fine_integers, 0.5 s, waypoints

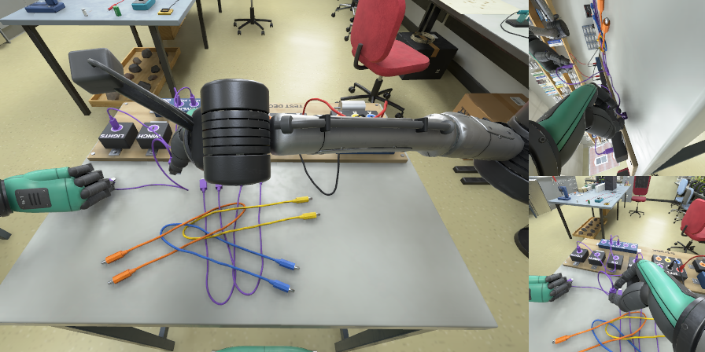R 412 134 132, 5 56 -83, 100 -8 0, 0, tips 15 36 125, 16 54 126, 7 45 63, -10 43 56, -22 42 51. L 460 330 17, 83 -15 -54, 15 99 -4, 0, tips 15 -36 122, 17 -58 123, 6 -44 72, -10 -40 64, -21 -39 58. Base. Head 0 40. Camera 162 0 400, 64 0 -77, 0 -100 0
41166,13384,13237,-19658,-18113,-6088,0,1546,3616,12452,1635,5435,12554,660,4543,6264,-991,4288,5580,-2177,4155,5125,45973,33000,1747,1420,21434,-1266,36,1505,-3553,12239,1663,-5822,12321,637,-4357,7220,-990,-4016,6414,-2139,-3931,5816,0,0,0,5,6967

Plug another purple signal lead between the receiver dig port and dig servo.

41180,13349,13260,-19653,-18113,-6089,37,1690,5327,11853,1921,3705,11861,658,4452,6300,-1004,4316,5561,-2111,4069,5194,45963,33006,284,1769,21444,-1449,1443,1658,-2480,12499,1486,-6606,12607,636,-4349,7395,-986,-4003,6586,-2133,-3898,5994,10,16,0,31,6955
